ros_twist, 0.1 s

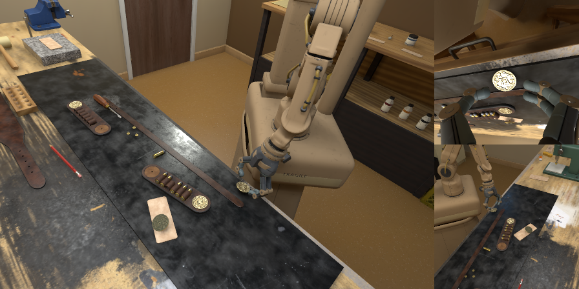R 251 -135 30, 7 -32 -94, 85 52 -12, 46, tips 0 -30 108, 10 30 109, -10 30 109. Camera 714 -256 583, -74 5 -67, -3 99 11

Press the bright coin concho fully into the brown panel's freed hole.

twist: {linear: {x: 0.000, y: 0.000, z: 0.000}, angular: {x: 0.00, y: 0.00, z: 0.00}}
gripper: {position: 0.046}
thumb: {thumb_x: 0.000, thumb_y: 0.000, thumb_z: 0.000}
index: {index_x: 0.000, index_y: 0.000, index_z: 0.000}
middle: {middle_x: 0.000, middle_y: 0.000, middle_z: 0.000}
